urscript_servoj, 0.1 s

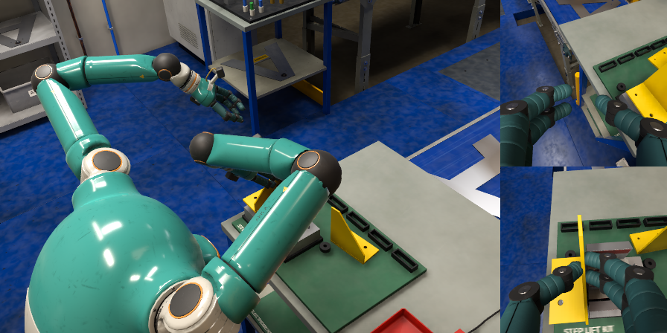R joints 128 20 -82 109 -114 98 27, 432 112 180, 70 -3 -72, -3 -100 2, 0, tips 0 -8 144, 12 7 146, -12 7 146. L joints 94 118 -64 128 -73 44 -82, 466 316 252, 62 -34 -71, -48 -88 -1, 25, tips 0 22 145, 12 -21 147, -12 -21 146. Torso joints 442. Base. Camera -90 -722 1038, 37 67 -64, 84 -54 -8
servoj([2.2253, 0.3433, -1.4314, 1.8974, -1.9839, 1.7033, 0.4737]) # right
rq_move(255) # right
set_thumb([0.000, -0.008, 0.144]) # right
set_index([0.012, 0.007, 0.146]) # right
set_middle([-0.012, 0.007, 0.146]) # right
servoj([1.6375, 2.0642, -1.1229, 2.2360, -1.2683, 0.7742, -1.4264]) # left
rq_move(204) # left
set_thumb([0.000, 0.022, 0.145]) # left
set_index([0.012, -0.021, 0.147]) # left
set_middle([-0.012, -0.021, 0.146]) # left
set_torso([0.442])
set_base([0.000, 0.000, 0.0000])

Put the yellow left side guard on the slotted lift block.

servoj([2.2333, 0.3283, -1.4356, 1.8821, -1.9806, 1.7148, 0.4746]) # right
set_thumb([0.000, 0.019, 0.127]) # right
set_index([0.012, -0.014, 0.135]) # right
set_middle([-0.012, -0.017, 0.132]) # right
rq_move(202) # left
set_index([0.012, -0.021, 0.146]) # left
set_middle([-0.012, -0.022, 0.146]) # left
